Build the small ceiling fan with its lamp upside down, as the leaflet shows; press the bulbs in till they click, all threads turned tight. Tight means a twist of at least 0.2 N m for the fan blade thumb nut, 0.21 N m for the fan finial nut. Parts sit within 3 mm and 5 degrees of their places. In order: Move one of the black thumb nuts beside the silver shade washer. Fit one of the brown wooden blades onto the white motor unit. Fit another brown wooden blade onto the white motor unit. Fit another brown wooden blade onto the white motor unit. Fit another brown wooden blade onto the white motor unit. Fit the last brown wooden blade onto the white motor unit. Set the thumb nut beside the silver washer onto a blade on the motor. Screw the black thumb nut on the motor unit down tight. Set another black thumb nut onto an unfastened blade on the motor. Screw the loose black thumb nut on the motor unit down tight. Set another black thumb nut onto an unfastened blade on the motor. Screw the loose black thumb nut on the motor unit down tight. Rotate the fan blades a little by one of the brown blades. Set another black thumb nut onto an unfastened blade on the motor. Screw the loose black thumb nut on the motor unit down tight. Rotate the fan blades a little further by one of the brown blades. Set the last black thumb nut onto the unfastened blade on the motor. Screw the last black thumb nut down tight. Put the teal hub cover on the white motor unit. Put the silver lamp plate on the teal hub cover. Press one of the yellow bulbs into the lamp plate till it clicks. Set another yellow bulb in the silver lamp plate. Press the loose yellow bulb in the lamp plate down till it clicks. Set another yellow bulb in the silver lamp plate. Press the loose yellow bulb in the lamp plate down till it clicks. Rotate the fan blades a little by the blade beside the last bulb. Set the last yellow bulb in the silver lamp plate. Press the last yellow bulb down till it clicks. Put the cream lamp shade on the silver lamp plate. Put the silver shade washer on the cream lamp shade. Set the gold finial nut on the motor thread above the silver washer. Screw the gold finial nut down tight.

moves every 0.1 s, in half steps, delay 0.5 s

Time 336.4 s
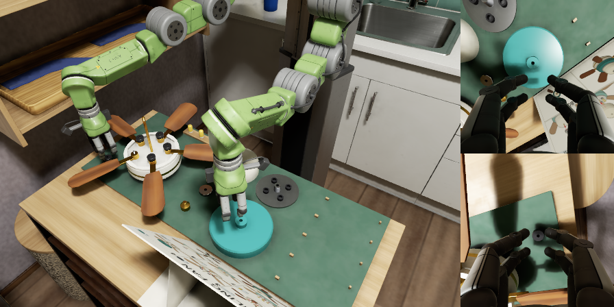C544 R395683448500600500437500578024t518480647i518520646m482520646r482480647e451605499 L496662374500600500521500402030t519523646i518477647m482476647r482523646e539621434

R501522505
R501528505
R502528504
R502518504
R504508505
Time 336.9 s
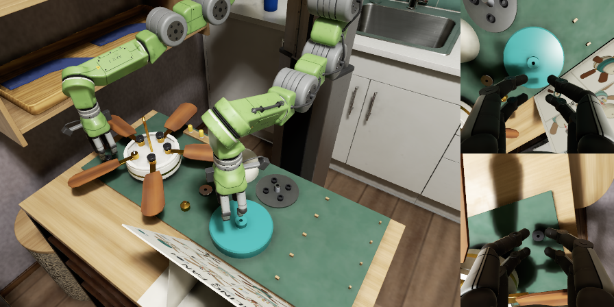C544 R395684448500600500437500578024t518480647i518520646m482520646r482480647e451605499 L496662374500600500521500402030t519523646i518477647m482476647r482523646e539621434

hold
hold
Rt500503500i500498500m500498500r500504500
Rt500505500i500495500m500495500r500506500
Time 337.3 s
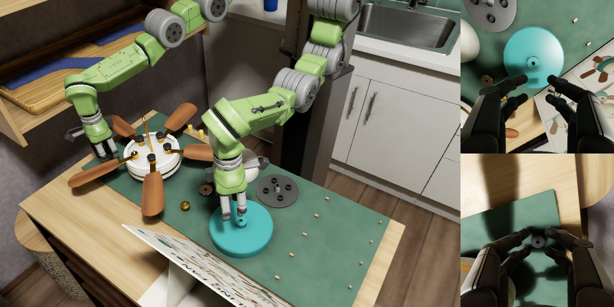C544 R395690448500600500437500578024t518480647i518520646m482520646r482480647e450606499 L496662374500600500521500402030t519523646i518477647m482476647r482523646e539621434

Rt500505500
Rt500505500i500495500m500495500r500506500
Rt500505500i500495500m500495500r500506500
Rt500505500i500495500m500495500r500506500
Rt500505500i500495500m500495500r500506499
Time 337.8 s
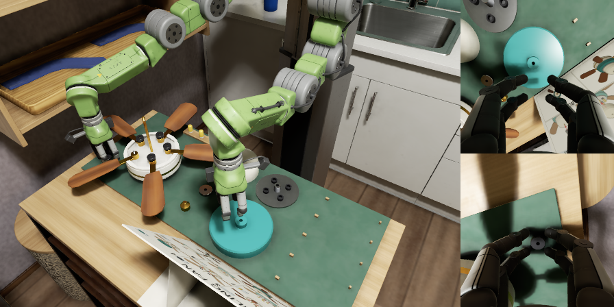C544 R395691448500600500437500578023t518481647i518520646m482520646r482480647e450607498 L496662374500600500521500402030t519523646i518477647m482476647r482523646e539621434

Rt500505500i500495500m500495500r500506499
Rt500505500i500495500m500495500r500505500
Ri500495500m500495500
Rt500502498i500496498m500496498r500504498
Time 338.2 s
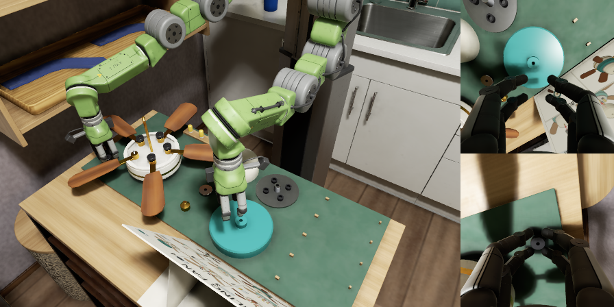C544 R395691448500600500437500578010t518488647i518514646m482514646r482488647e450607498 L496662374500600500521500402030t519523646i518477647m482476647r482523646e539621434

Rt500508495i500487493m500487493r500513493
Rt500514492i500479488m500479488r500521488
Rt500516491i500477487m500477487r500523486
Rt500516492i500478488
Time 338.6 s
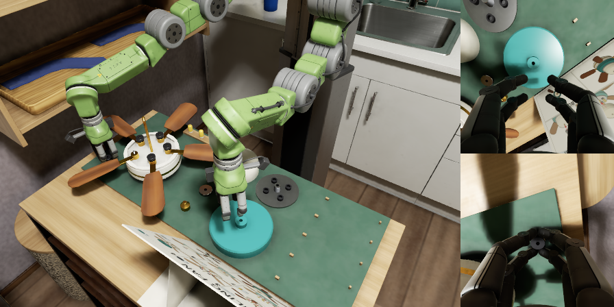C544 R395691448500600500437500578000t518494647i518509647m482509647r482494647e450607498 L496662374500600500521500402030t519523646i518477647m482476647r482523646e539621434

hold
Rr500522487
hold
hold
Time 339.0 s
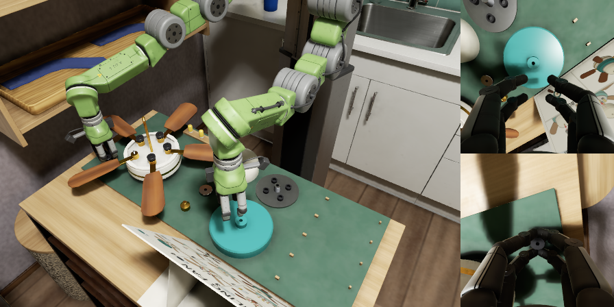C544 R395691448500600500437500578000t519495646i518506646m482506646r482495646e450607498 L496662374500600500521500402030t519523646i518477647m482476647r482523646e539621434

R502490504
R503482502e504504505
R509468501500496500500
R520456498500494500500
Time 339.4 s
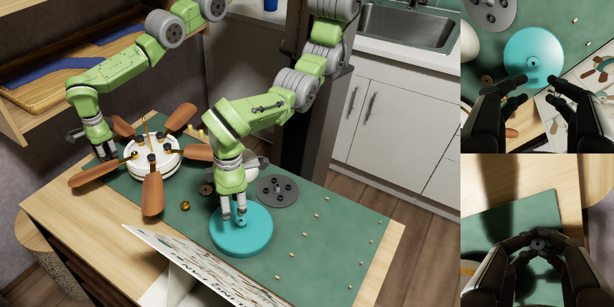C544 R395691448500600500437500578000t519496646i518506646m482506646r482496646e450607498 L496662374500600500521500402030t519523646i518477647m482476647r482523646e539621434

R531438490500488500500
R544428484500482500500
R556422474500476500500
R569426468500472500500
R577440461501468498500
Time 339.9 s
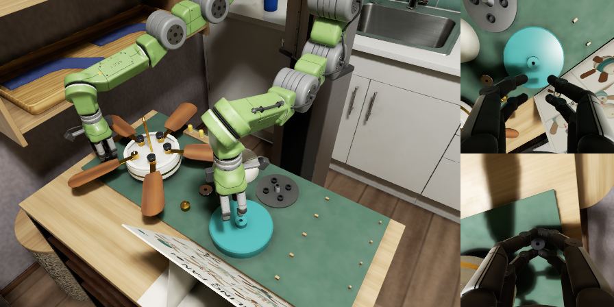C544 R395689448500600500437500577000t519496646i518506646m482506646r482496646e451608499 L496662374500600500521500402030t519523646i518477647m482476647r482523646e539621434

R580458461501466498500
R571478465501468498500
R558494471501474498500
R539504481501482498500
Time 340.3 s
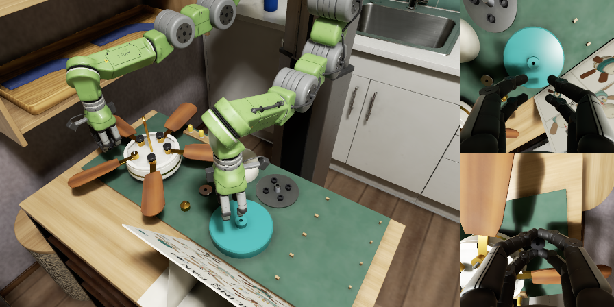C544 R403673444499600500427500568000t519496646i518506646m482506646r482496646e458607500 L496662374500600500521500402030t519523646i518477647m482476647r482523646e539621434

R523508492500490500500
R509504501
hold
hold
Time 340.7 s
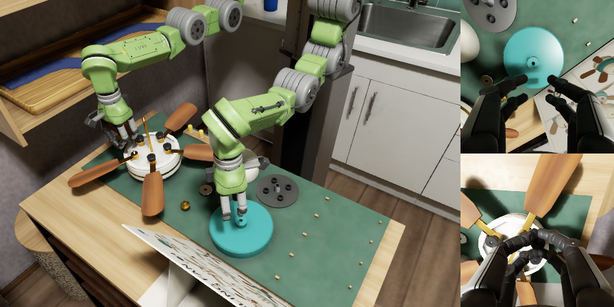C544 R419664435499600500413500549000t519496646i518506646m482506646r482496646e467605497 L496662374500600500521500402030t519523646i518477647m482476647r482523646e539621434

R501498503
R501500503
R501506503
R501510503
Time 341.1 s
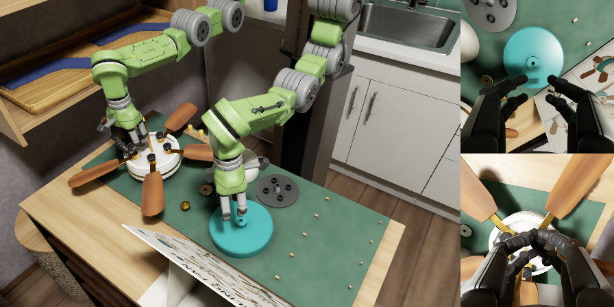C544 R425665432499600500409499541000t519496646i518506646m482506646r482496646e470605496 L496662374500600500521500402030t519523646i518477647m482476647r482523646e539621434

R501512503
R501510503
R501506503
R501502503
hold
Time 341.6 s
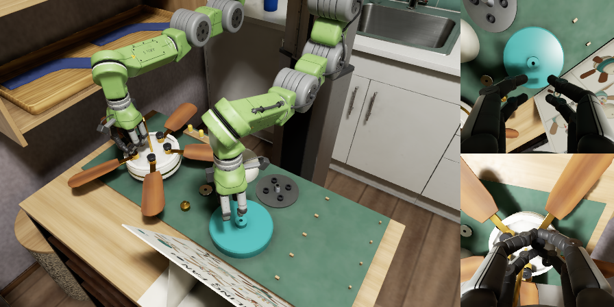C544 R425666432500600500409500541000t519496646i518506646m482506646r482496646e470605496 L496662374500600500521500402030t519523646i518477647m482476647r482523646e539621434

Rt500509495i500487493m500486493r500513493
hold
hold
R499498502
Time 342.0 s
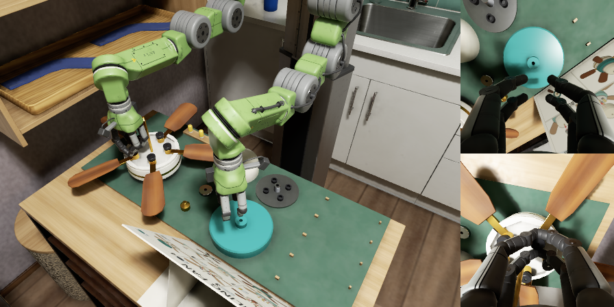C544 R425668432500600500409500542000t519498645i518504645m482504645r482498645e469607496 L496662374500600500521500402030t519523646i518477647m482476647r482523646e539621434

hold
Rt499510495i500485492m500485492r500514492
Rt499511494i500483491m500483491r500517491
Rt499513493i500481489m500481489r500519489
